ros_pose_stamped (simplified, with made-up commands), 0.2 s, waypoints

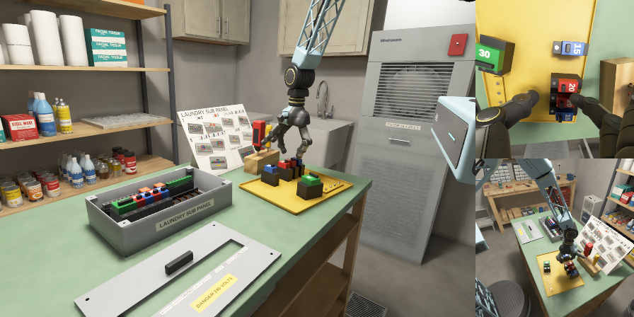R 577 -358 133, 3 0 -100, 95 -32 3, 50, tips 0 -38 176, 30 122 159, 0 36 178, -30 123 158. Camera 252 626 424, 47 -82 -31, -86 -50 1
pose: {position: {x: 0.5765, y: -0.3584, z: 0.1329}, orientation: {x: 0.812, y: 0.584, z: 0.012, w: 0.011}}
gripper: {position: 0.0501}
thumb: {thumb_x: 0.0000, thumb_y: -0.0378, thumb_z: 0.1756}
index: {index_x: 0.0303, index_y: 0.1224, index_z: 0.1591}
middle: {middle_x: 0.0000, middle_y: 0.0355, middle_z: 0.1779}
ring: {ring_x: -0.0303, ring_y: 0.1233, ring_z: 0.1583}

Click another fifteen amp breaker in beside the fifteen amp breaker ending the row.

pose: {position: {x: 0.5768, y: -0.4152, z: 0.1313}, orientation: {x: 0.815, y: 0.579, z: 0.011, w: 0.011}}
gripper: {position: 0.0497}
thumb: {thumb_x: 0.0000, thumb_y: -0.0376, thumb_z: 0.1756}
index: {index_x: 0.0303, index_y: 0.1252, index_z: 0.1564}
middle: {middle_x: 0.0000, middle_y: 0.0351, middle_z: 0.1774}
ring: {ring_x: -0.0303, ring_y: 0.1245, ring_z: 0.1573}
